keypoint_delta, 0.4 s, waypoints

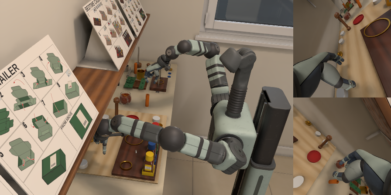R 66 745 1446, 0 100 -1, -96 0 26, 15, tips 13 20 104, 13 58 105, 5 37 62, -8 34 55. L -150 892 1066, 0 100 0, 39 1 -92, 62, tips 12 -2 104, 20 -77 105, 5 -77 105, -8 -34 56. Base. Camera 977, 3 51 86, 100 -6 0

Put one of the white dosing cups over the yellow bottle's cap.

R500500500504500499495500501t500500500i500500500m500500500r500500500 L420535454519501506479501492t500499500i500500500m500500500r500500499 B500500500
